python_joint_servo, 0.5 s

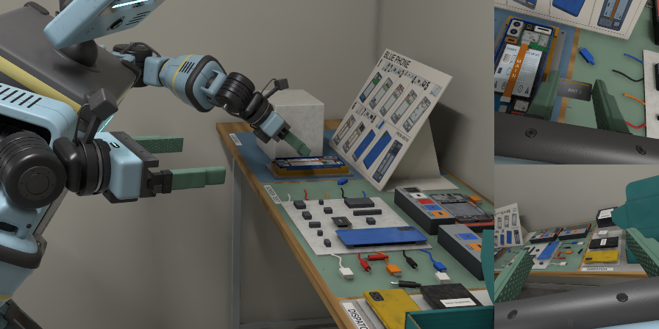R joints 15 48 67 138 -73 63 -5, 373 -396 297, 85 53 -7, 52 -85 -8, 110. L joints 121 86 -96 124 -138 58 66, 542 453 85, 75 17 -64, 22 -98 -1, 39. Torso joints 339. Base. Camera 471 -1390 585, -3 96 -28, 100 3 1
right.servo_j([0.267, 0.835, 1.177, 2.406, -1.280, 1.103, -0.095])
right.gripper.move(0.110)
left.servo_j([2.119, 1.503, -1.669, 2.165, -2.412, 1.007, 1.154])
left.gripper.move(0.039)
torso.move(0.339)
base.move(0.000, 0.000, 0.000)

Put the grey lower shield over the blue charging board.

right.servo_j([0.267, 0.836, 1.176, 2.405, -1.281, 1.103, -0.094])
left.servo_j([2.042, 1.736, -1.669, 2.090, -2.321, 0.750, 0.927])
left.gripper.move(0.034)
